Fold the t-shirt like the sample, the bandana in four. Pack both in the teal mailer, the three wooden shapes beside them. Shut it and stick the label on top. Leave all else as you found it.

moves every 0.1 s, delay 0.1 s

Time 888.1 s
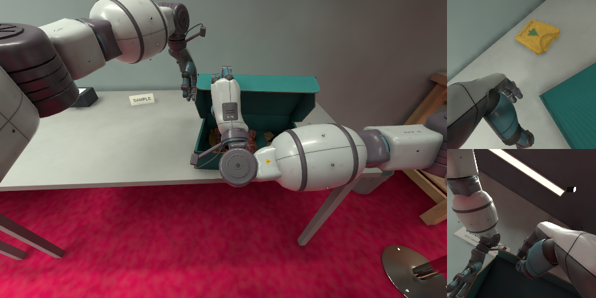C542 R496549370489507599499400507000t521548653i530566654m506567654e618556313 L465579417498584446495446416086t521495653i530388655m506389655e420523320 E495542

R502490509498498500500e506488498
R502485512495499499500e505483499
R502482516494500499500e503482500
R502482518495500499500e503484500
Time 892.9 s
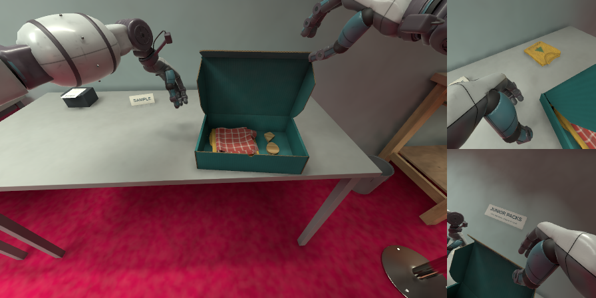C542 R556523370459571557480432570042t521527653i530589654m506590654e669529249 L456583410530589466493466406068t521486653i530398655m506397654e382531304 E495542

R545511500486494502500 L499507492505497492500t500495500i500504500
R540515501485496503500 L499508491505497492500t500500499i500501500
R536519502484499504500 L499508490505497491500t500498500i500502500
R532528503484502506500 L500510489505497491500t500492499i500506499m500504499
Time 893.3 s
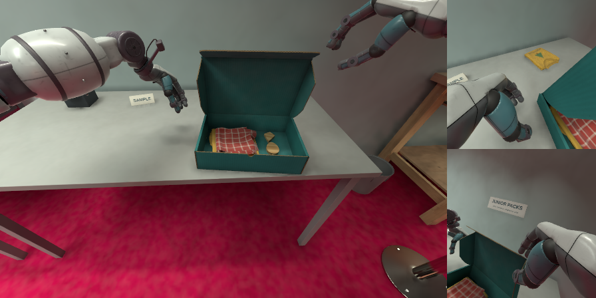C542 R576530369453580538479448583042t521527653i530589654m506590654e672533237 L457586406542587475494475403061t522482653i530402655m506400655e371537296 E495542

R529537504485504507500 L500510490505497492500t500498500i500502500m500502500
R525544504486505507500 L500510490504497493500m500501500
R522546503487505506500 L500509491504497493500t500497500i500503500m500502500
R519548502487505506500 L500510490504497493500t500500501i500501500
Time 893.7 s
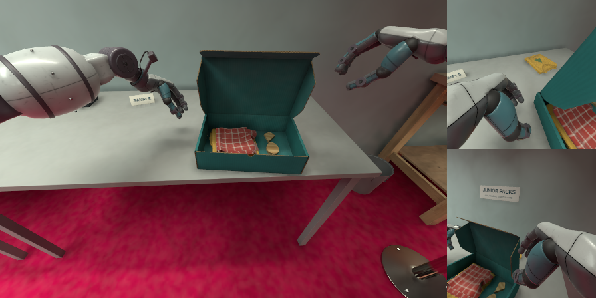C542 R586547370446581524489464593042t521527653i530589654m506590654e672535233 L457590402552584483496482402055t522479653i530405655m506402654e364543289 E495542

R515548502488505505500 L501509490504498493500t500499500i500501500m500501500e485509483
R512549503488505505500 L501510489504498493500t500493499i500505500m500503500
R510550502488505506500 L501511489504497493500t500499500i500502500m500502500
R506552503489506507500 L501512488504497492500t500501500i500501500m500501500
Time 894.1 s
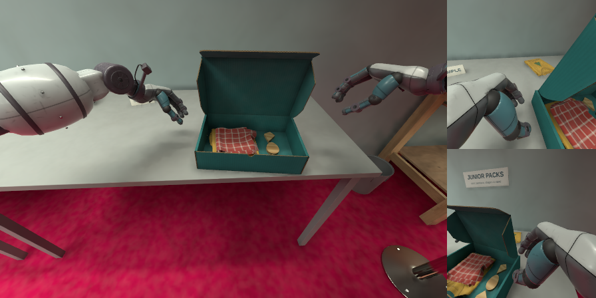C542 R592567371441579514498481598042t521527653i530589654m506590654e673537232 L458594398560579490499488401046t522474653i530409655m506405654e358547282 E495542

R501552504491507508500 L501513487505497492500t500498500i500502500m500501500
R494550506493508508500 L505515486505497493500t500501500i500501500m499500500
R490549509494508508500 L508517485504497493500t500498500i500502500m500504500
R487548512495508507500 L512518484504498493500m500504500
